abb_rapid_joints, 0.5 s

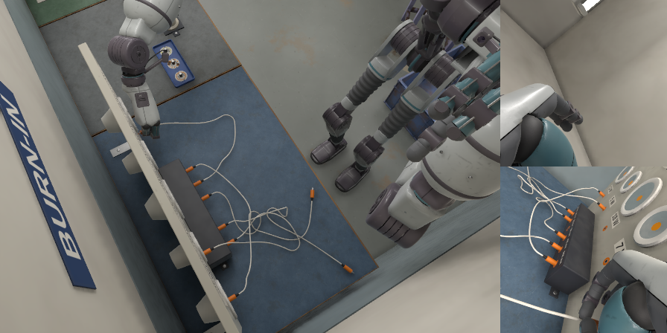R joints 108 56 -99 84 113 -44 -58, 811 -317 928, 18 -6 -98, 35 94 0, 0, tips 22 49 133, 29 67 136, 9 57 78. L joints 94 15 5 128 18 -87 6, 640 269 1646, 96 -6 -27, -26 2 -96, 119, tips 21 14 152, 30 -130 154, 6 -130 154. Torso joints 479. Base. Camera 912 285 2021, -23 -27 -94, -79 62 2
T_ROB_R: MoveAbsJ [108.1,56.0,-99.2,83.6,113.4,-44.1,-58.3], vmax, fine, tool0;
T_ROB_R: g_MoveTo 0.0;
T_ROB_R: Set_thumb [22.2,49.5,133.2];
T_ROB_R: Set_index [29.0,67.3,136.4];
T_ROB_R: Set_middle [8.8,56.5,77.9];
T_ROB_L: MoveAbsJ [93.6,15.1,5.0,128.2,18.2,-86.8,6.3], vmax, fine, tool0;
T_ROB_L: g_MoveTo 119.0;
T_ROB_L: Set_thumb [21.4,13.6,151.9];
T_ROB_L: Set_index [30.0,-129.7,153.6];
T_ROB_L: Set_middle [5.8,-130.2,154.5];
Set_torso [479.3];
Set_base [0.0,0.0,0.0];

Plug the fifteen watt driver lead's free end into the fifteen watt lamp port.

T_ROB_R: MoveAbsJ [108.3,56.0,-99.0,83.9,113.0,-43.7,-58.0], vmax, fine, tool0;
T_ROB_R: g_MoveTo 0.4;
T_ROB_R: Set_thumb [26.0,59.6,128.2];
T_ROB_R: Set_index [29.5,57.7,130.3];
T_ROB_R: Set_middle [8.8,56.1,78.2];
T_ROB_L: MoveAbsJ [93.6,15.2,5.1,128.2,18.3,-86.8,6.3], vmax, fine, tool0;
T_ROB_L: Set_thumb [21.4,13.5,151.9];
T_ROB_L: Set_index [30.0,-129.6,153.6];
T_ROB_L: Set_middle [5.8,-130.1,154.5];
Set_base [-0.1,0.1,0.0];
